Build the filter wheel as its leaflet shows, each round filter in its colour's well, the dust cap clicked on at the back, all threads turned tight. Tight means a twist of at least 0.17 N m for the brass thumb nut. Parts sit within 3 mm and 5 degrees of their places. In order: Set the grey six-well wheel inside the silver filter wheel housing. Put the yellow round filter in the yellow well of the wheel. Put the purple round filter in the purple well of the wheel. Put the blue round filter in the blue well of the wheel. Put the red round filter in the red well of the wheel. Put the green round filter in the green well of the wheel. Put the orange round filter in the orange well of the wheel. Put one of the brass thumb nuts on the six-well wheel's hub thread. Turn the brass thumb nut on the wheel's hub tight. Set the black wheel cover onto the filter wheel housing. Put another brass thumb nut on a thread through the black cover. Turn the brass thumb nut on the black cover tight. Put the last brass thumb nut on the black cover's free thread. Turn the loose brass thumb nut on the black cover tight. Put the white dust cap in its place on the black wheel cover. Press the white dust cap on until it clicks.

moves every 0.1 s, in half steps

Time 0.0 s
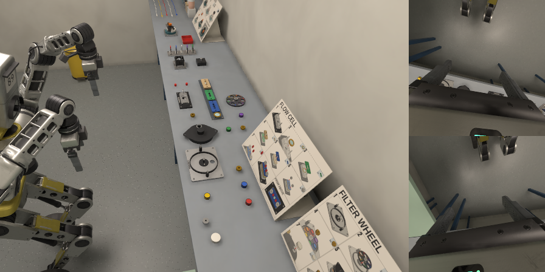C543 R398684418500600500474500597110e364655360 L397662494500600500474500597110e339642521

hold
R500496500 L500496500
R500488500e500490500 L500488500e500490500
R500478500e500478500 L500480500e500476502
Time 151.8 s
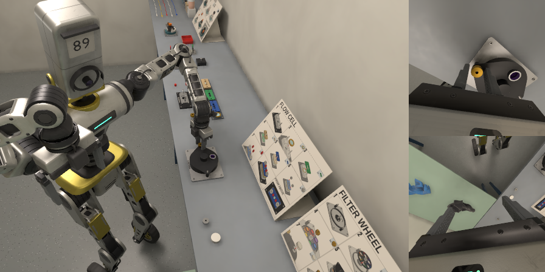C543 R433632351500600500555500583110e367604338 L503735486500600500565500424034e478653547

L500500500500396500500
L500500500500394500500
Re500498500 L500500500500394500500e498508502
L500500500500394500500
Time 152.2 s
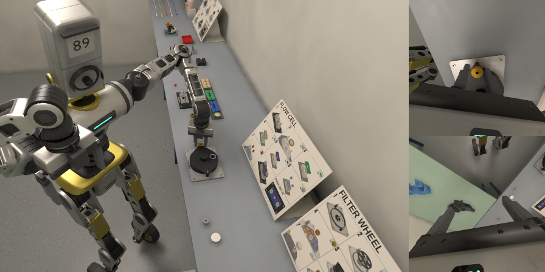C543 R433632351500600500555500583110e367603338 L503735485500600500600500494034e478653548

L502498498500394500500
L500500500502394502500
L500500500500394500500
L498500502500396500500
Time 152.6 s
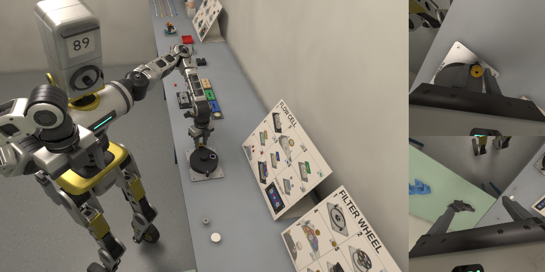C543 R433632351500600500555500583110e367603338 L503735486500600500574500568034e478653547

L498500502500396500500
L500500500500394500500
L502500498500394500500
L500500500500394500500
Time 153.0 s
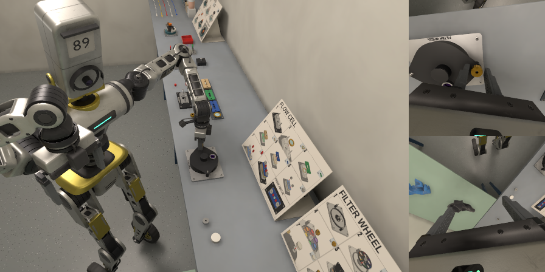C543 R433632351500600500555500583110e367603338 L503735485500600500502500600034e478653548

L500500500500394500500
L500500500500394500500
L500500500500396500500
L500500500500396500500
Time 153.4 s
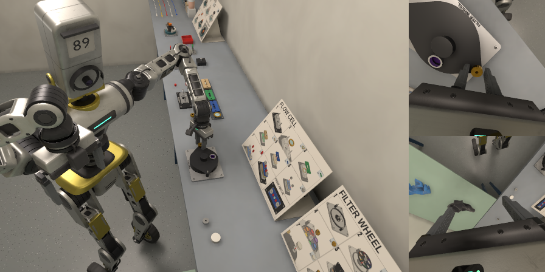C543 R433632351500600500555500583110e367603338 L503735486500600500430500571034e478653548

L500500500500394500500
L500500500500394500500
L500500500500402500500
L500500500500438500500e500506500
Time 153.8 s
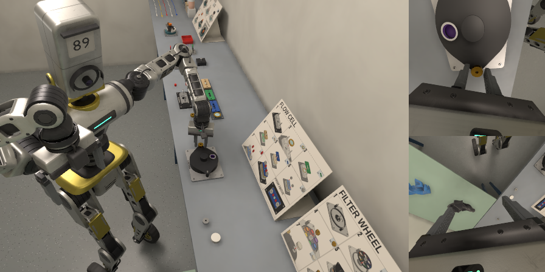C543 R433632351500600500555500583110e367603338 L503735486500600500400500505034e478653547

hold
hold
L500500500500500500466
hold
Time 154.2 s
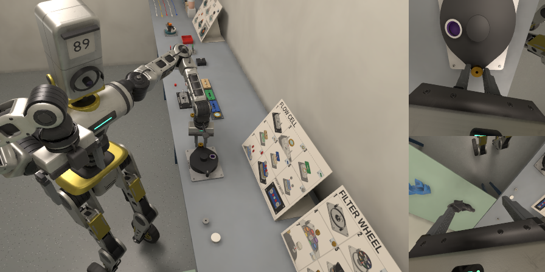C543 R433632351500600500555500583110e367604338 L503735486500600500400500501024e478653548

L500500500
hold
L500500500500508500500
L500500500500546500500
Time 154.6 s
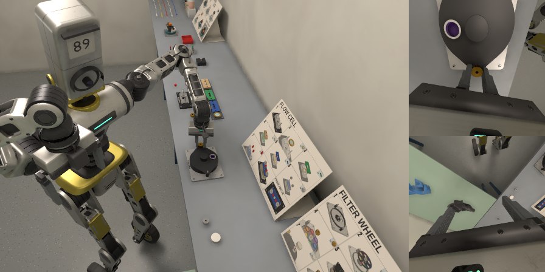C543 R433632351500600500555500583110e367604338 L503735486500600500400500508023e478653548

L500500500500584500500
L500500500500602500500
L500500500500606500500
L500500500500606500500
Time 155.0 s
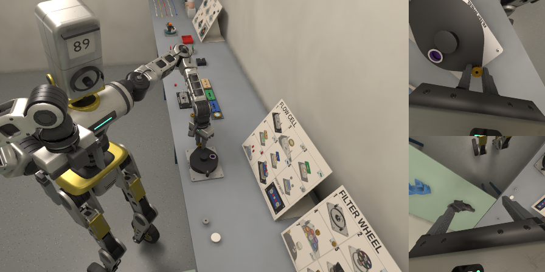C543 R433632351500600500555500583110e367604338 L503735486500600500434500575023e478653547

L500500500500606500500
L500500500500604500500
L500500500500604500500
L500500500500606500500
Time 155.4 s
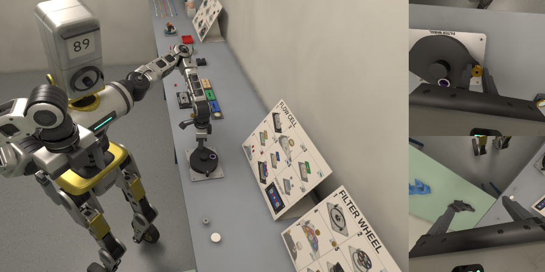C543 R433632351500600500555500583110e367604338 L503735485500600500508500600023e478653547

L500500500500606500500
L500500500500606500500
Re500500498 L500500500500606500500e496506501
L500500500500606502500
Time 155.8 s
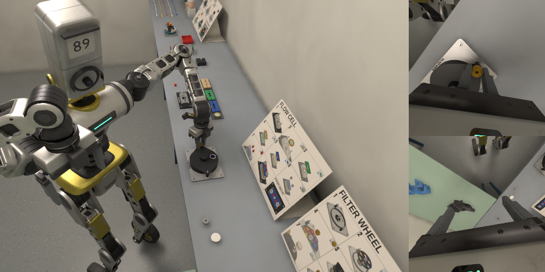C543 R433632351500600500555500583110e367604338 L503735485500600500577500563023e478653547

L500500500500606502500
L500500502500604500500
L500500502500604500500
L500500502500606500500
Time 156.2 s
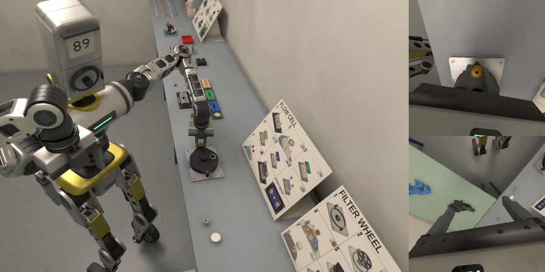C543 R433632350500600500555500583110e367604338 L503735485500600500599500489023e478653547

L500500500500606500500
L500500500500606502500
L500498500500606502500
L500498502500606500500
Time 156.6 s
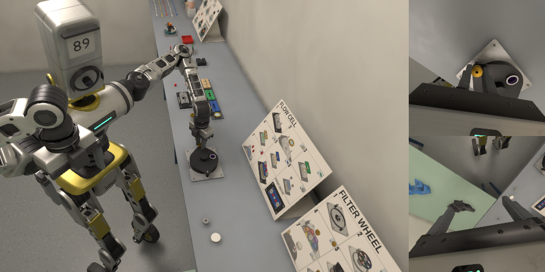C543 R433632351500600500555500583110e367604338 L503736485500600500560500420023e478653547

L500498500500606500500
L500498500500604500500
L502498500500604500500
L502498500500606500500
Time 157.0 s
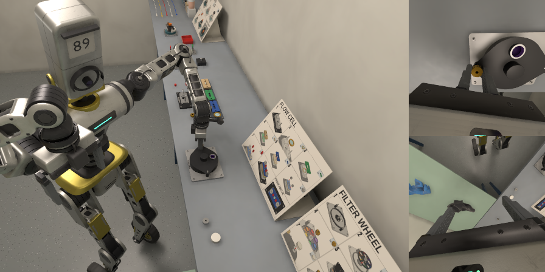C543 R433632351500600500555500583110e367604338 L503736486500600500485500401024e479653547

L500498500500606500500
L500498500500608500500
L500500500500602500500
L500500500500562500500
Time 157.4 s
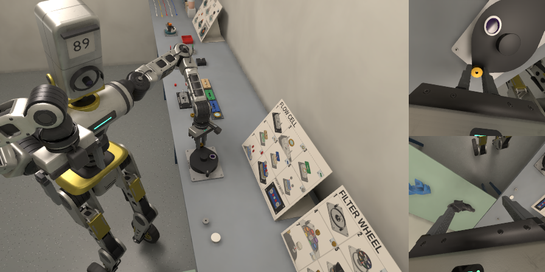C543 R433632351500600500555500583110e367604338 L503735485500600500423500436024e479652547

L500500502500522500500
hold
hold
L500500502500514500500
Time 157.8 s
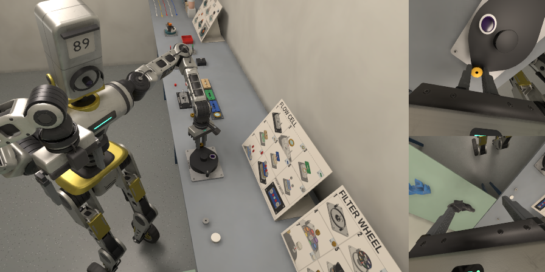C543 R433632351500600500555500583110e367604338 L503735485500600500420500441023e479652547

L500500502500526500500
L500500500500520500500
hold
hold
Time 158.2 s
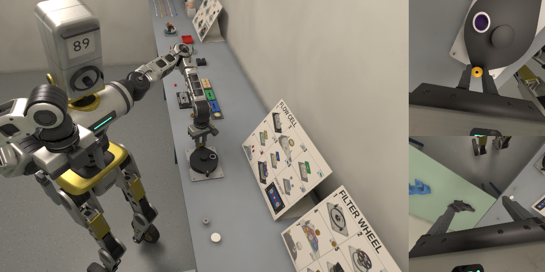C543 R433632351500600500555500583110e367604338 L503735486500600500413500450023e478652547

L500500500500502500510
hold
hold
hold
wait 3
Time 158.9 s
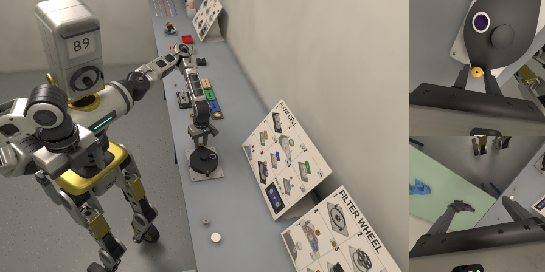C543 R433632351500600500555500583110e367604338 L503735486500600500413500450033e478652547

hold
L500474500500498500505
L499452504500494500500
L498458516500482500500
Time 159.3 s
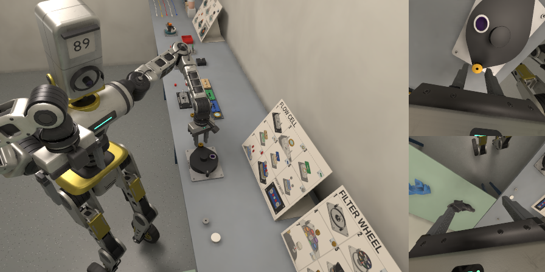C543 R433632351500600500555500583110e367604338 L503730486500600500414500449038e476650548

L496476528500470500500
L495490532500464500500
L495498532500462500500
L493500533500462500500
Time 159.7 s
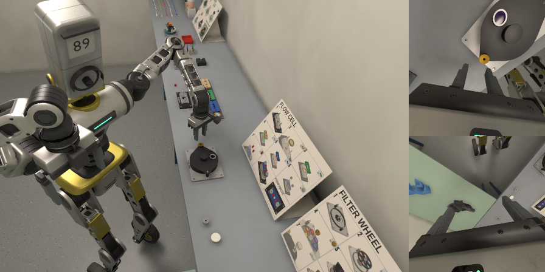C543 R433632351500600500555500583110e367604338 L502727492500600500430500428038e470646552

L493500533500462500500
L495500532500464500500
L495500532500464502500e473490508
L495500532500462502500e473492508
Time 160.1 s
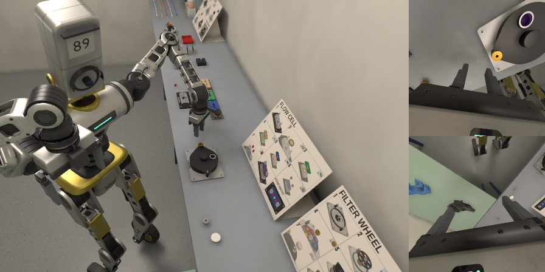C543 R433632351500600500555500583110e367604338 L501727500500600500453500412038e463642554

L495500534500462500500
L495500534502464500500
L495500532502464500500
L495500532500462500500
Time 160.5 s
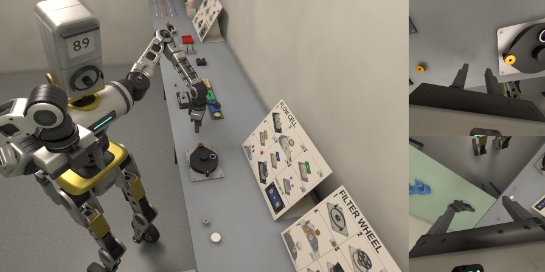C543 R433632351500600500555500583110e367604337 L500727507500600500480500402038e457639555

L495500534500462500500
L495500534500464500500
L494500531500464500500e471494504
L494500531500464500500
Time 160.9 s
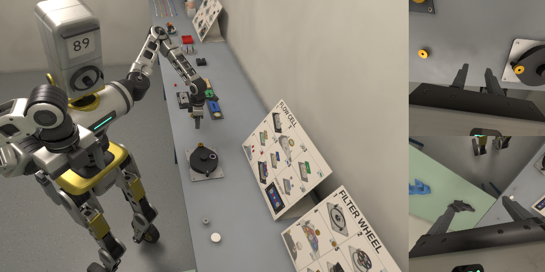C543 R433632351500600500555500583110e367604338 L498727514500600500509500400038e451636556

L495500534500464500500
L495500534502462500500
L495500532502462500500
L495500532500464500500
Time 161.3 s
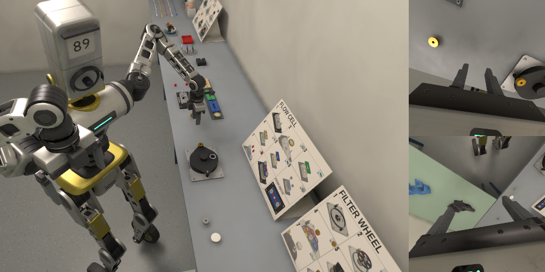C543 R433632351500600500555500583110e367604338 L497727521500600500537500407038e446634556

L495500532500464500500
L494500531500462500500e478498501
L494500531500462500500
L495500534500464500500
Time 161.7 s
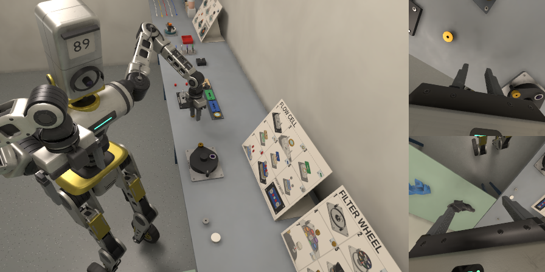C543 R433632351500600500555500583110e367604338 L496727528500600500562500422038e442633556

L495500534500464500500
L495500532500462500500
L495500532502462500500
L495500534502464500500
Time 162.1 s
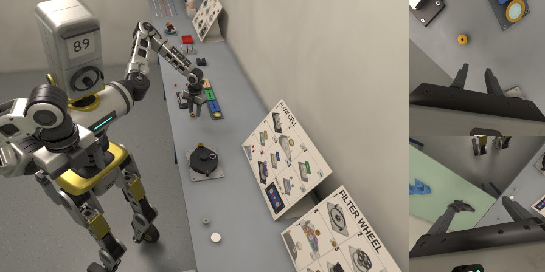C543 R433632351500600500555500583110e367604338 L495727536500600500582500443038e439632555

L495500534500464500500e484502502
L494500531500464500500
L495500532500464500500
L495500532500462500500
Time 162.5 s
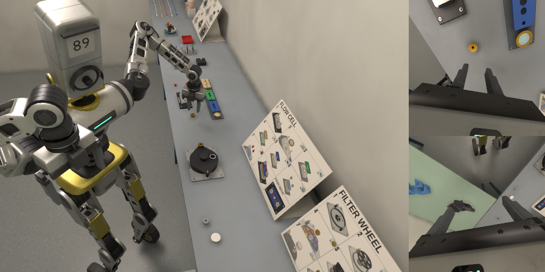C543 R433632351500600500555500583110e367604337 L494727543500600500595500468038e435632555

L495500532500462500500
L495502532500464500500
L494506529500468500500
L495518521500476500500
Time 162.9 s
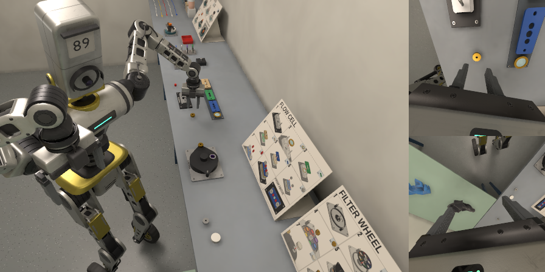C543 R433632351500600500555500583110e367604337 L493728550500600500600500495038e434631555

L498528512500486500500
L501520506502494500500
hold
L498500500
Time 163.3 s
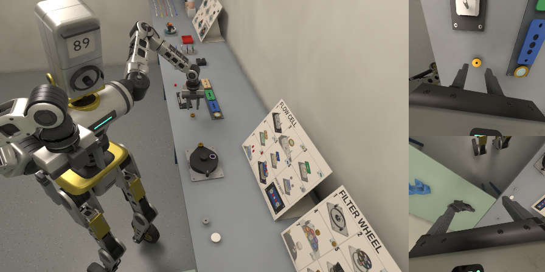C543 R433632351500600500555500583110e367604337 L492731552500600500600500502038e436632556

hold
hold
hold
L500520500
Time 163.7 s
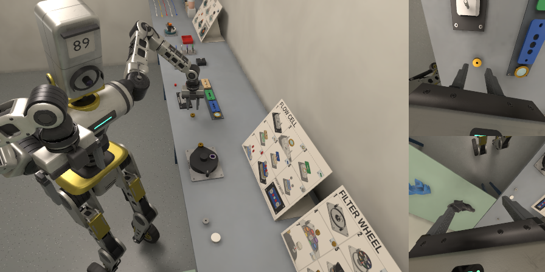C543 R433632351500600500555500583110e367604337 L492732552500600500600500502038e436632556

L498540500
L500544500e515522506
L500538500
L500532498
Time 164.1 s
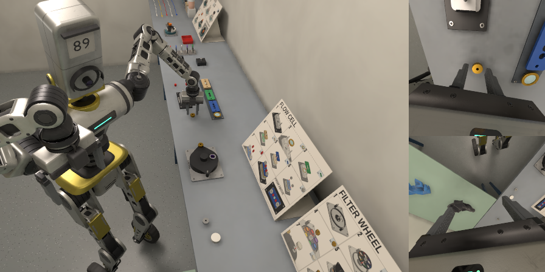C543 R433632351500600500555500583110e367604338 L492741551500600500600500502038e439636557

L500526500
L500514500
L500504500
hold
hold
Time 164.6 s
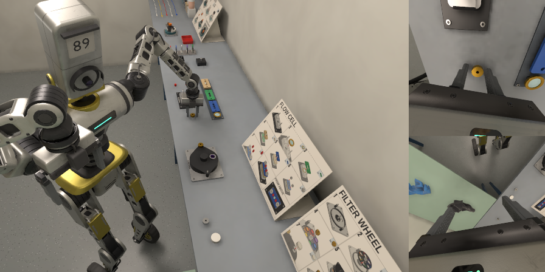C543 R433632351500600500555500583110e367604338 L492744551500600500600500502038e442638557

L500500500500500500462
hold
hold
hold
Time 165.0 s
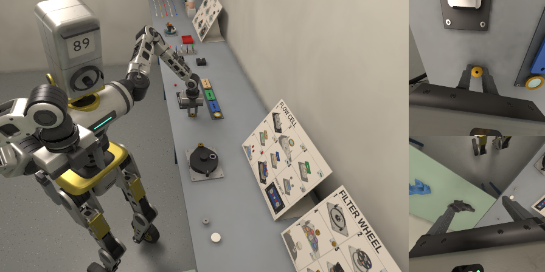C543 R433632351500600500555500583110e367604338 L492744551500600500600500502024e442638557

L500496500
L500476500
L501452496
L506432483500494500500
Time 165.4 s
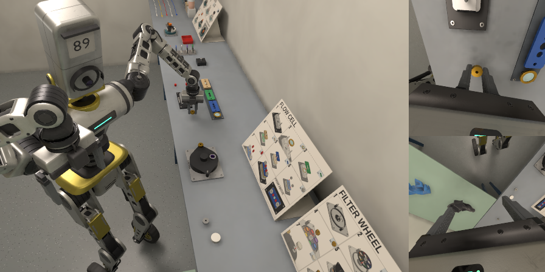C543 R433632351500600500555500583110e367604338 L492737551500600500600500502024e439635556

L515424468498486500500
L526444445500476500500
L535468424500470500500e528500500
L539488413500466500500e546514503
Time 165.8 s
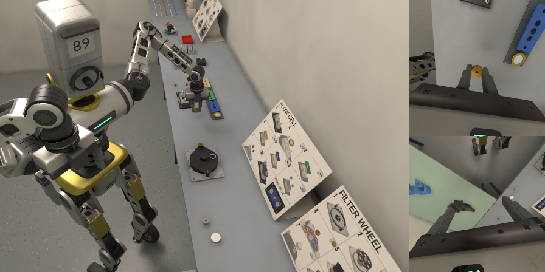C543 R433632351500600500555500583110e367604338 L499726537500600500598500521024e439631555

L539498411498464500500
L539500413498464500500
L536500414500466500500
L533502412500466500500
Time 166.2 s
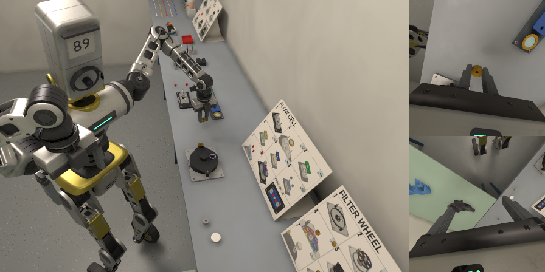C543 R433632351500600500555500583110e367604338 L507726518500600500589500546024e453636555

L531500411500464500500
L527500411500464500500
L521500410500464500500
L517500411500464500500
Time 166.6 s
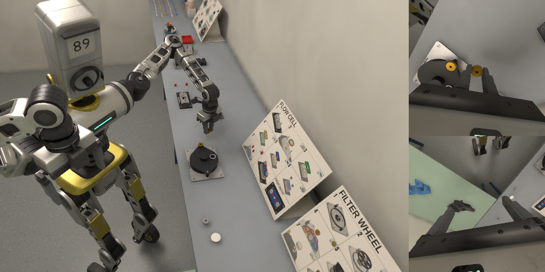C543 R433632351500600500555500583110e367604338 L512726498500600500573500568024e469645552

L511500411498464500500
L507500408498466500500
L501500407500466500500
L497500407500464500500
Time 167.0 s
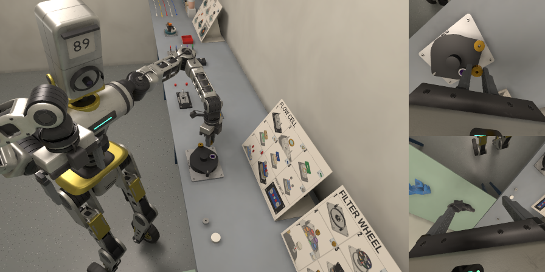C543 R433632351500600500555500583110e367604338 L513726478500600500553500585024e484655544

L493500406500464500500
L491500406500464500500e560540436
L491500408500464500500
L491500410500466500500
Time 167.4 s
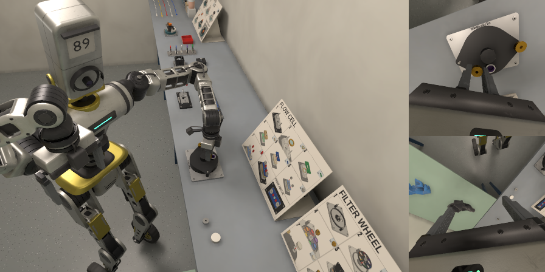C543 R433632351500600500555500583110e367604338 L512726457500600500528500596024e497665529

L490504418498470500500
L493518449498480498500
L497530479
L499524496500498500500
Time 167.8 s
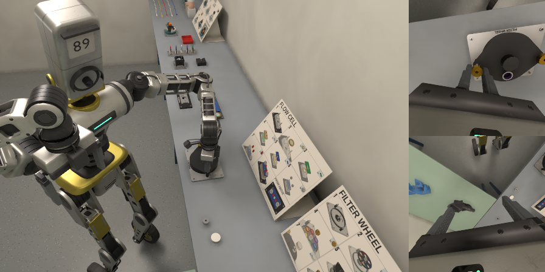C543 R433632351500600500555500583110e367604338 L511730447501600500516500599024e502671519

hold
hold
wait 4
L502502500
L502506502
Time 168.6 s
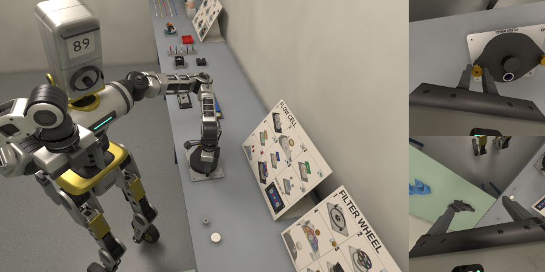C543 R433632351500600500555500583110e367604338 L511731447500600500516500599024e502671519

L500516502
L500522500
L500516498
hold
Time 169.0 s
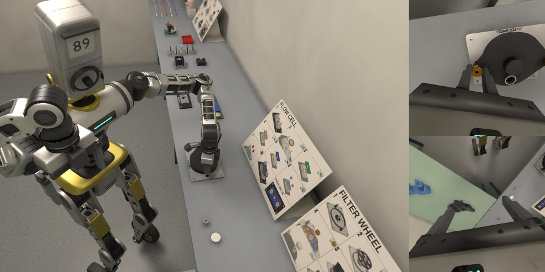C543 R433632351500600500555500583110e367604338 L511734447500600500516500599024e502672519

hold
L500500500500542500500
L500500500500584500500
L500500500500598500500
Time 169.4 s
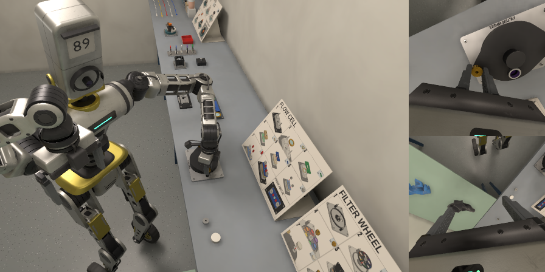C543 R433632351500600500555500583110e367604338 L511734447500600500546500589024e502672519

L500500500500600500500e504488499
L500500500500600500500
L500500500500600500500
L500500500500600500500
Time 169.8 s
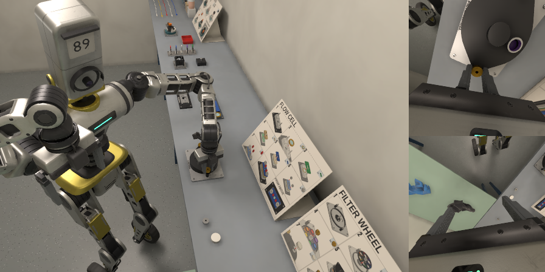C543 R433632351500600500555500583110e367604338 L511734447500600500594500533024e503670518

L500500500500600500500
L500500500500600500500
L500500500500600500500
L500500500500600500500e502492500
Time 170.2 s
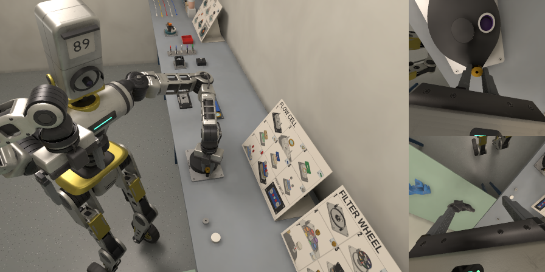C543 R433632351500600500555500583110e367604338 L511734447500600500591500459024e503670518

L500500500500600500500
L500500502500600500500
L500500502500600500500
L500500502500600500500
